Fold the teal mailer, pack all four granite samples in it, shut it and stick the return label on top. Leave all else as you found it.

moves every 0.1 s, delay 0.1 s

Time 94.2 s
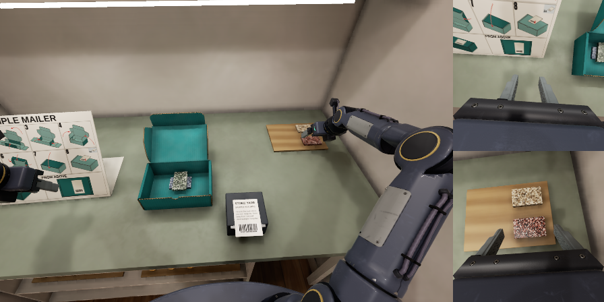C546 R597644417497582557600500505099e594564312 L384611328497591541600500506040e419536236 E496546

R499525508501501500461
R499527509
R499518506
R500509503
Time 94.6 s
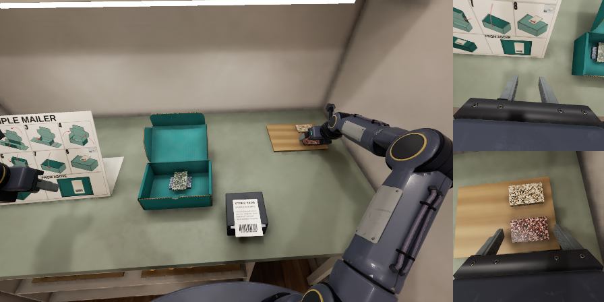C546 R597653420497582557600500504091e594570317 L384611328497591541600500506040e419536236 E496546

hold
hold
R500498498
R500481491
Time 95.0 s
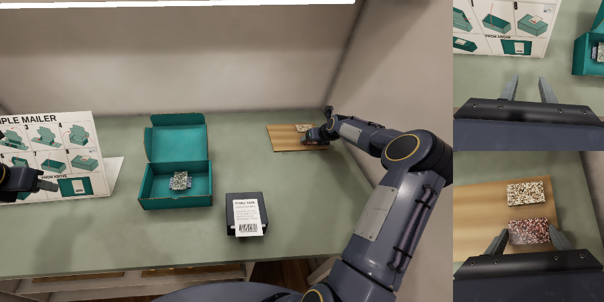C546 R597654421497582558600500504079e594570318 L384611328497591541600500506040e419536237 E496546

R497463482
R480460473e493465474
R461473467
R449484466
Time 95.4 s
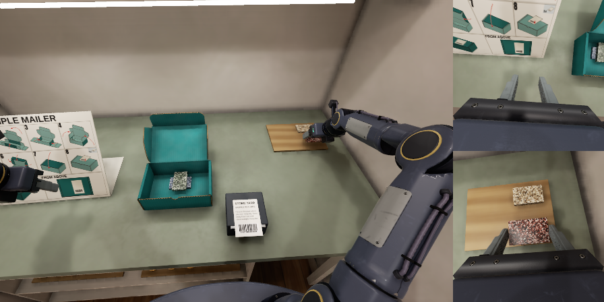C546 R594643414497582558600500504079e592560310 L384611328497591541600500506040e419536236 E496546

R445491466499499500500
R443494465
R444494465
R442494464
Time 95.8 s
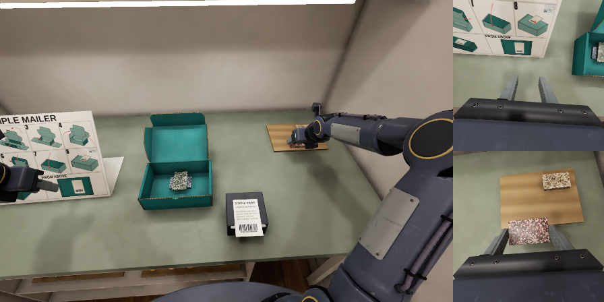C546 R569638398497582557600500505079e577544300 L384611328497591541600500506040e419536237 E496546

R443495465
R443495466
R443495466
R443494465500499500500
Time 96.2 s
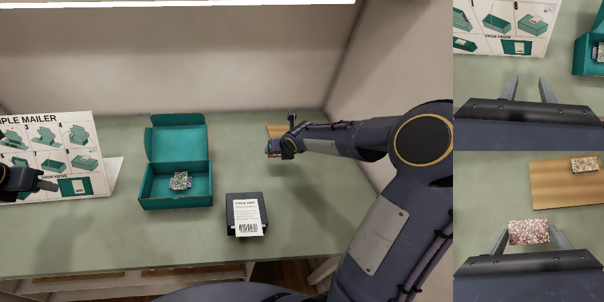C546 R545636384497582557600500505079e562536292 L384612328497591541600500506040e419536237 E496546

R443494465e470490482
R443494466
R442495467
R440496473
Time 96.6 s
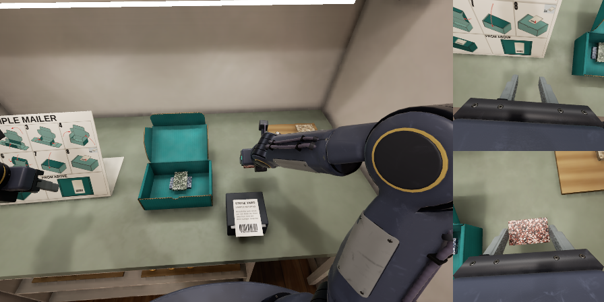C546 R524634372497582557600500506079e552533286 L384612328497591541600500506040e419536237 E496546

R437497479
R435499487
R436499494500499501500
R435500497
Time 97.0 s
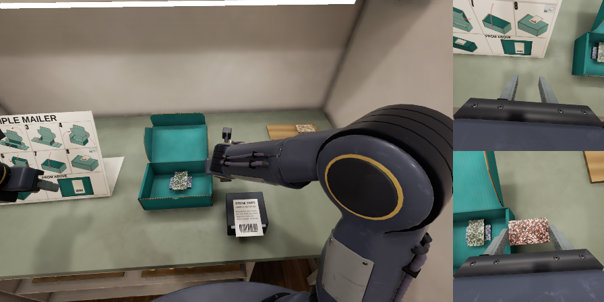C546 R494633363497582557600499506079e533535285 L384612328497591541600500506040e419536237 E496546

R435499498
R436499498
R439499497
R462500498
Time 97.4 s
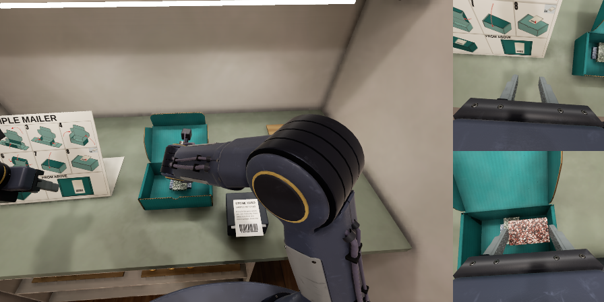C546 R466633362497582557600500506079e516542287 L384612328497591541600500506040e419536237 E496546

R486499499
hold
hold
hold
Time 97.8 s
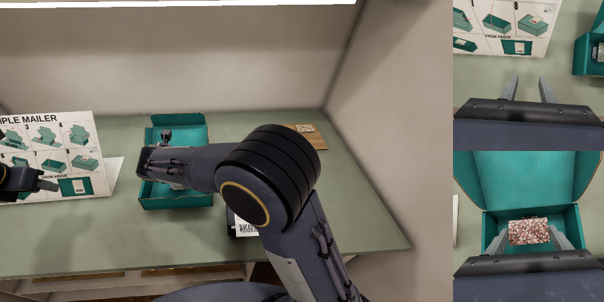C546 R459633362496582557600500506079e514543288 L384612328497591541600500506040e419536237 E496546

hold
R502499499
R503499499
hold
hold
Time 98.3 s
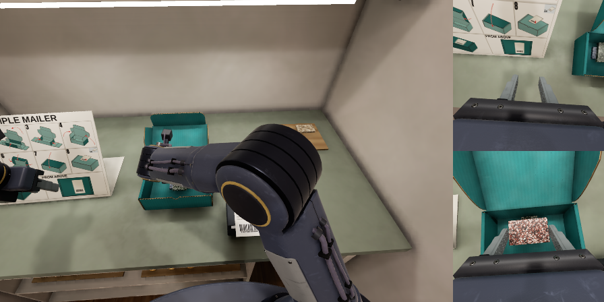C546 R460634362496582557600500506079e514543288 L384612328498591541600500506040e419536237 E496546

hold
R501519506
R500539512
R501544510
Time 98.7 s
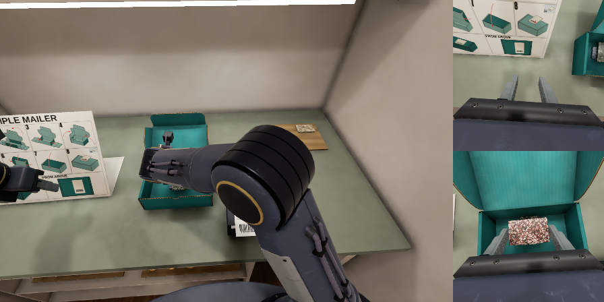C546 R460639364496582557600500506079e513544289 L384612328497591541600500506040e419536237 E496546

R501534503500500500516
R502518498
hold
R501501499
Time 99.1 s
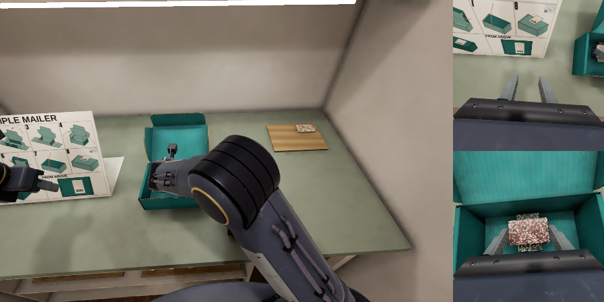C546 R460651366496582557600500506084e505551291 L384612328497591541600500506040e419536237 E496546

hold
hold
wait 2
R501496499
R501483499
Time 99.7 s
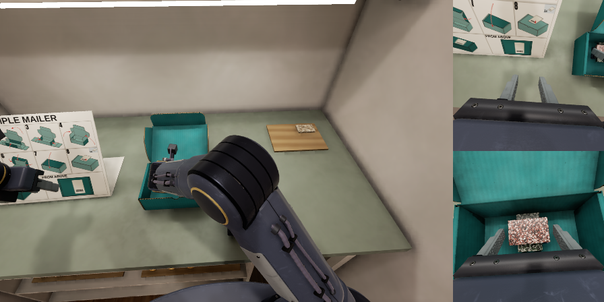C546 R460651366496582557600500506095e505551292 L384612328498591541600500506040e419536237 E496546

R503467498500500500504
R514458493
R528460488e538474489
R547474491
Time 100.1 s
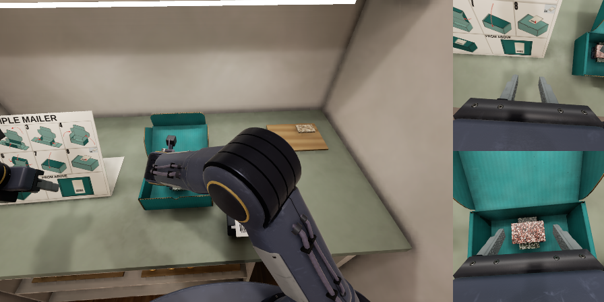C546 R462640364496582557600500506099e512545289 L384612328498591541600500506040e420536237 E496546

R562489497
R568499501
R568499501
R569500504
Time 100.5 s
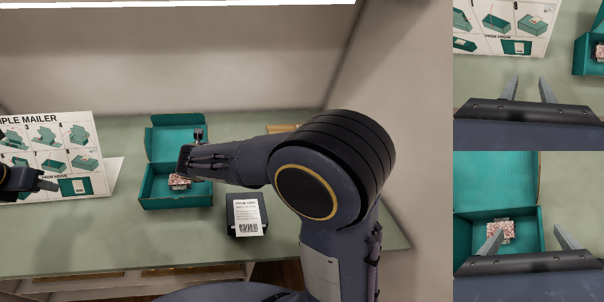C546 R484633363496582557600500507099e530536285 L384612328498591541600500506040e419536237 E496546

R568500509
R563502520
R559504531
R556505540
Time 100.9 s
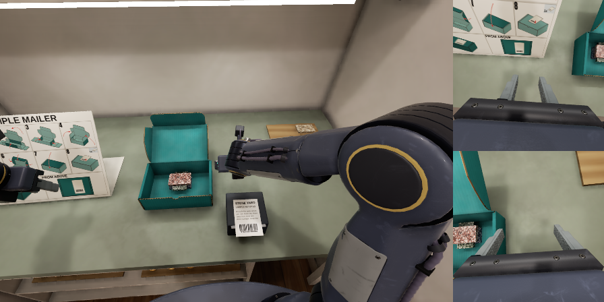C546 R512634367496582557600500507099e546533285 L384612328498591541600500506040e419536237 E496546

R554505543
R552505543
R553505544
R552505544501500500500
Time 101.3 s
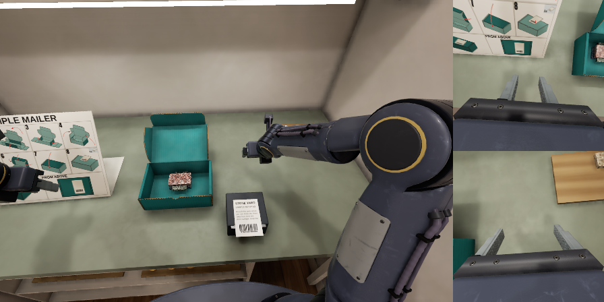C546 R534636385496582557600500506099e558537296 L384612328498591541600500506040e419536237 E496546

R552505544
R551506543
R553506544
R552506543
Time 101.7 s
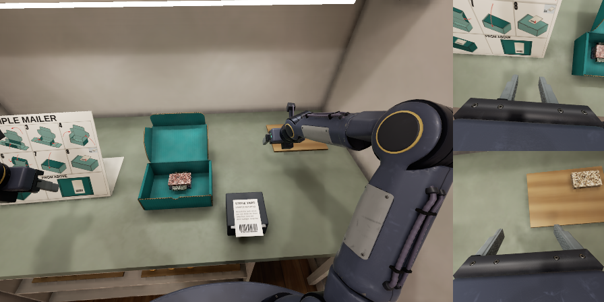C546 R558639406496582557600500506099e575550309 L384612328498591541600500506040e419536237 E496546

R553505544
R551505544
R550505543
R546505540
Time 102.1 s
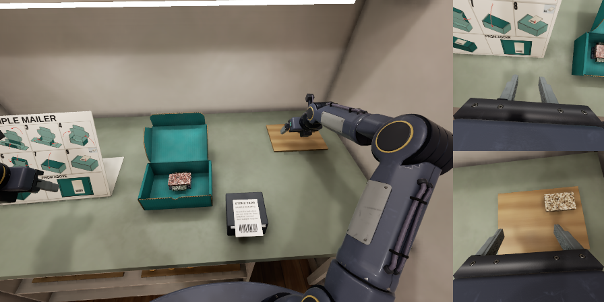C546 R580642425496582557600500507099e586567320 L384612328497591541600500506040e419536236 E496546

R541504536
R532503527
R517501514
R505498503501501499500
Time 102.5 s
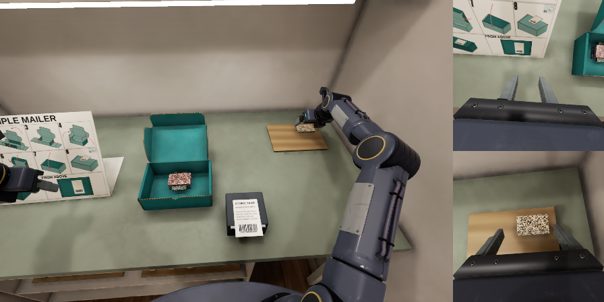C546 R595644438496582556600501507099e587582328 L384612328497591541600500506040e419536236 E496546

hold
hold
R498513506500498500500
R497525512500497500461
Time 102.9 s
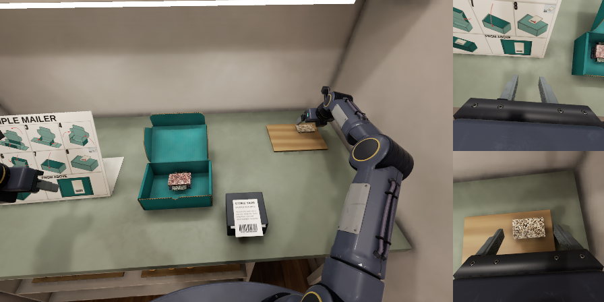C546 R596644439497582557600500506099e587585330 L384612328497591541600500506040e419536236 E496546

R498528512500498500500
R499518508501499500500
R499508503
hold
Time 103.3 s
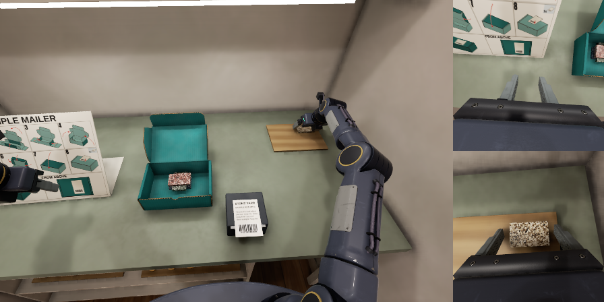C546 R595654444495582557600500510092e585595333 L384612328497591541600500506040e419536236 E496546

hold
R500496497
R500479490
R499462482
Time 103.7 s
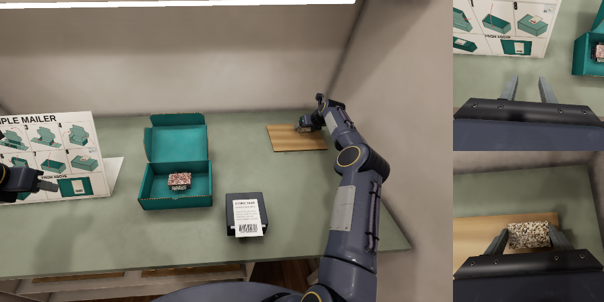C546 R595654443495582557600500510079e585594333 L384612328497591541600500506040e419536236 E496546

R487460473
R473474466e505449472
R461485461e499452471
R454491457
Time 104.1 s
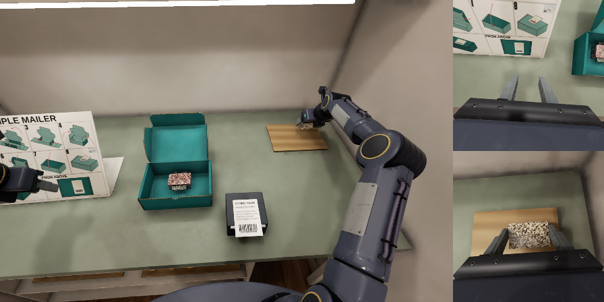C546 R590641434495582557600500509079e588574324 L384612328497591541600500506040e419536236 E496546

R450494455
R450495456
R450496457
R450496456499501500500
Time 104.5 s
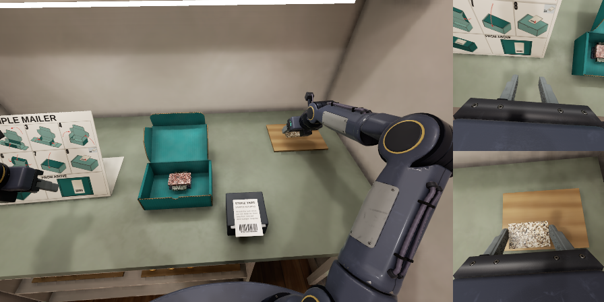C546 R567638414495582558600500509079e579552309 L384611328497591541600500506040e419536236 E496546

R451496456
R450495455
R451495456
R450495456
